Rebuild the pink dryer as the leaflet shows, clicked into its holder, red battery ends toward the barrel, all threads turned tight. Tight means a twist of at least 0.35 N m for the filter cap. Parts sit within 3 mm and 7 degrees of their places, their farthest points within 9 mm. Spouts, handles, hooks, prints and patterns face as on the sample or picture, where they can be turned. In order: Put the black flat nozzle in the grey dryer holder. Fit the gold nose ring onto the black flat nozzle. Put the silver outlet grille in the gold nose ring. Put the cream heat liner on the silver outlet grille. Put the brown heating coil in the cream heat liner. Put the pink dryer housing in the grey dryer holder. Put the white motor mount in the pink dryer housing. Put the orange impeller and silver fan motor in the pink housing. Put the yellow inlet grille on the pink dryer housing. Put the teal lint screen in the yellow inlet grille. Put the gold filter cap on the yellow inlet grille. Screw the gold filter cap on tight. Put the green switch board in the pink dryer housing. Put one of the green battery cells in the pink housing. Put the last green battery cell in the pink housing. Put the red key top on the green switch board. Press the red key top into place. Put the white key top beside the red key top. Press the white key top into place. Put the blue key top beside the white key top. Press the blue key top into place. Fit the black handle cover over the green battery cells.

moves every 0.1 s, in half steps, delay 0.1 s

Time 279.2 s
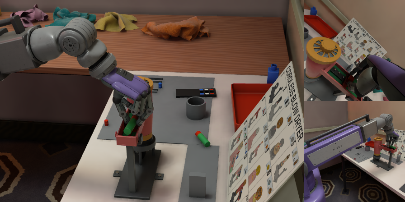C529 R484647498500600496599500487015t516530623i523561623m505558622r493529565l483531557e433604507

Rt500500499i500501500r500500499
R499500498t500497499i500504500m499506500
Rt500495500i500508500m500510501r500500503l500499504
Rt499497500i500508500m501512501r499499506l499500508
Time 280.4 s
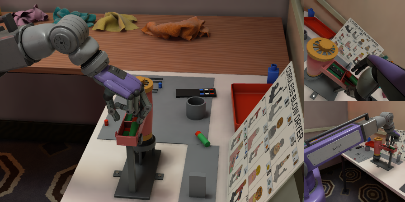C529 R480645496500600500599500483040t515520622i523575623m506575623r492531577l482532570e430602506

R477512487
R488518493
R494524499i500499500
R494528502
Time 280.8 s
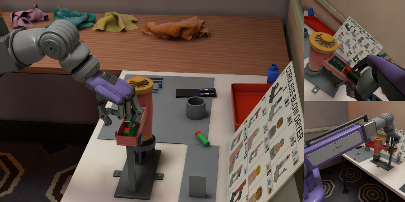C529 R476646494501600500599499483042t515520622i523579623m506575623r491531578l481532570e425604504

R494536502i501495500
R493530500i500494500
R493524500i500491500m500504501
Ri500489500
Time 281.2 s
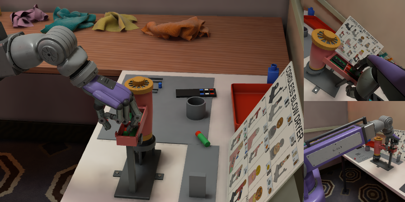C529 R475649494503600500598497483043t515520622i524583623m506573622r491531578l481532570e424607504

Ri499486500
Ri499485499m500504501
Ri499483499
Ri499482498
Ri499480498m500505501
R499514498i499479498
R503498498i498478498m500506502
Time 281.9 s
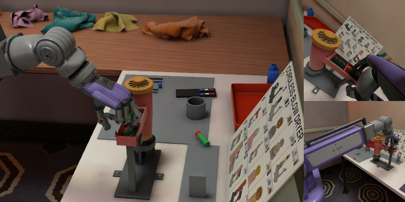C529 R475649494504600500598496482043t515520622i524582623m506573622r491531578l481532570e423607504

R506484498i498477498m500507502
R503472498i498478497
R500472500i500499500m501505501
Ri501512501m500498499
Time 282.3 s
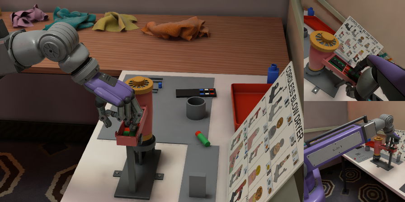C529 R476646494501600500599499483034t515520622i523560621m506579624r491531578l481532570e425603504

R500494500i501514502m500496499
Ri501510501
R499498498
hold
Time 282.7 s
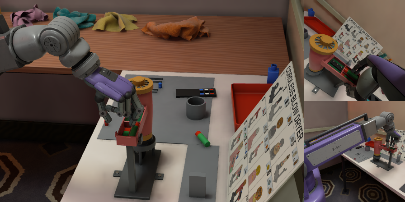C529 R476644494500600500599500483039t515520622i524573623m506576623r491531578l481532570e426602504

Ri500501500
R497498499500502500500
hold
hold
R499500498
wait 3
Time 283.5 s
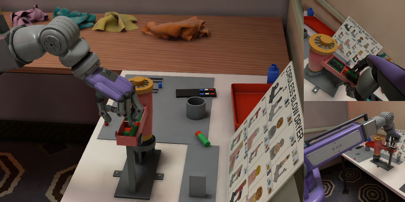C529 R476645494500600500598500482040t515520622i524575623m506575623r491531578l481532570e426602504

R504484502
R514472507
R537472516
R561484527497500499500
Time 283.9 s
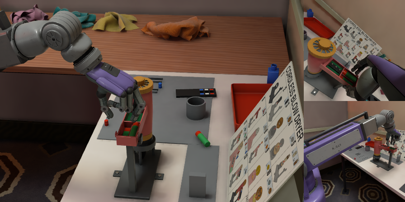C529 R478641495500600500598500482040t515520622i524575623m506575623r491531578l481532570e427600504

R582502537
R594518546497500499500
R599530552496500501500
R597538556
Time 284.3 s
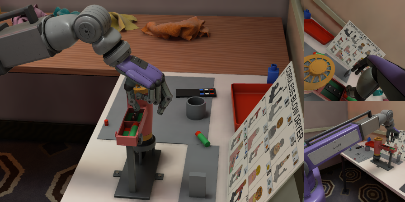C529 R495642503499600498598500482040t515520622i524575623m506575623r491532578l481532570e441599510

R592544560494498499500
R584552562
R577556567496500498500
R570562571496500498500
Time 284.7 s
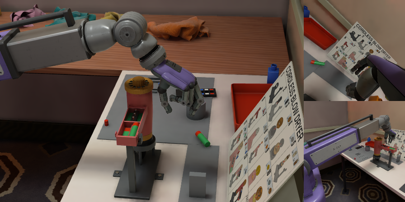C529 R515654516499600494598500483040t515520622i524575623m506575623r491532578l481532570e463608523

R561566575496500501500
R550570577496498501500
R537572579494498499500
R524572577494500499500
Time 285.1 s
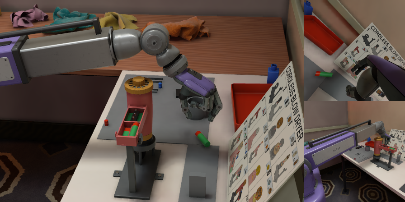C529 R525666530498600491599501483040t515520622i524575623m506575623r491532578l481532570e472617534

R512564569
R503550555497500499500
R497536540
R497526528
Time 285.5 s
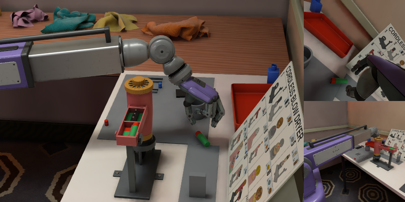C529 R528678543498599488599500483040t515520622i524575623m506575623r491532578l481532570e475628547

R497512514
hold
R497498499
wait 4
R497496499
hold
hold
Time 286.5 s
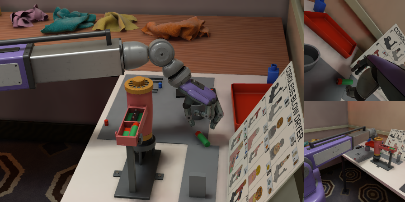C529 R528681546498599488599500483040t515520622i524575623m506575623r491532578l481532570e475632551

hold
R496512498
R496526498
R497536499
R497534499
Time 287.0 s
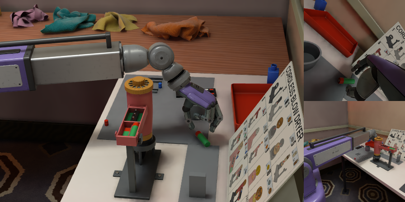C529 R527684545498599488599500483040t515520622i524575623m506575623r491532578l481532570e475634550

R499528498
R499524498
R499520498
R497514499
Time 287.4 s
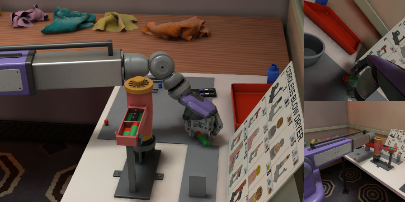C529 R528691545498599488599500483040t515520622i524575623m506575623r491532578l481532570e475640551

hold
hold
hold
Rt500503500i500498500m500496500
Rt500505500i500496500m500494500
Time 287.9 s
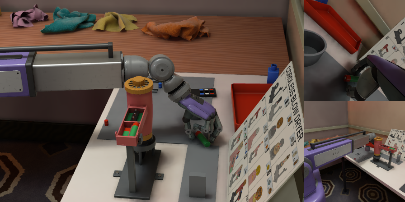C529 R527692545498599488599500483040t515520622i524575623m506575623r491532578l481532570e475641551

hold
Rt500504500i500496500m500494500
Rt500504500i500497500m500494500
Ri500497500m500494500
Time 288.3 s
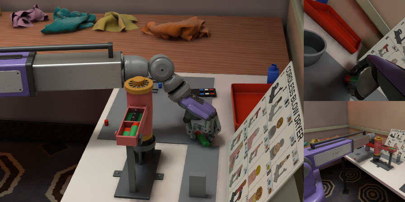C529 R527692545498599488599500483030t515525622i524571623m506568623r491532578l481532570e475641551

Rt500504500i500497500m500494500
Rt500504500i500497500m500494500
Rt500505500i500497500m500494500
Rt500501500i500497500m500499499
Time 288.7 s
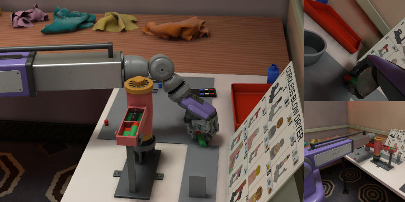C529 R527692545498599488599500483021t515527622i524567623m506561624r491532578l481532570e475641551

Ri500496500
hold
Ri500496500
Ri500496500
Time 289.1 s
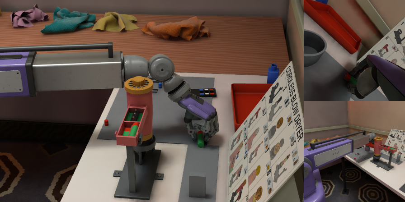C529 R527692545498599488599500483019t515528622i524563623m506561622r491532578l481532570e475641551

hold
Ri500496499m500501500
Ri500495499
hold
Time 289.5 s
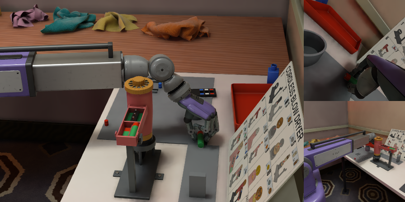C529 R527692545498599488599500483017t515528622i524558622m506562622r491532578l481532570e475641551

Ri500498500
Rt501508498m500498499r500500499
Rt502516495i498495499m500494498r501499496l501499497
Rt503523492i498491497m499491496l502499496
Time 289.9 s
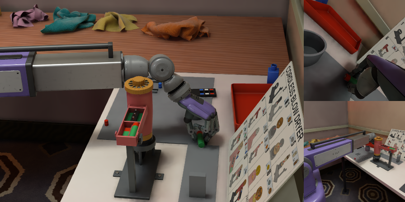C529 R527692545498599488599500483014t515530622i524557622m506561622r491531578l482532570e475641551

Ri497490497m499491497r500499496
Ri498488496m499491497r500499496l502500496
Rt502519493i497488496r500499496l502500496
R499484498m500491496r500499496
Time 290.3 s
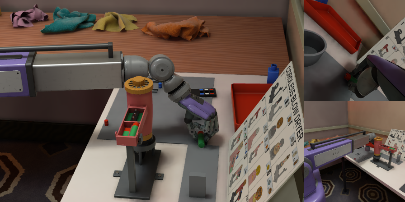C529 R527692545498599488599500483012t515531622i524557622m506560622r492530573l483531564e475641551

R499466498r500499496l501499496
R498446489
R500432478498502501500r500499496l500499496
R500422460498504501500r500499496
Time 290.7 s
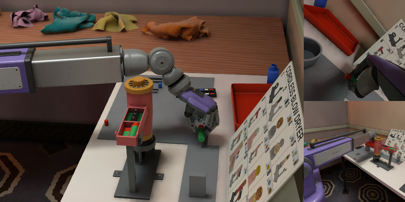C529 R527685544498599488599500483012t515531622i523557622m506559622r492529570l484530560e475636550

R499414443500506500500
R490412430500506500500r500500496l500501499
R480414425500506500500
R467420424500506500500
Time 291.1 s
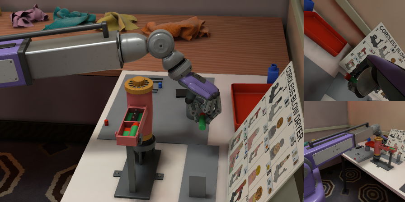C529 R527669533497599488598500479012t515531622i523557622m506559622r492528566l483530557e475623542

R458422425500508500500r500500497
R445426426500508500500
R435432430500506500500
R427440433500506500500
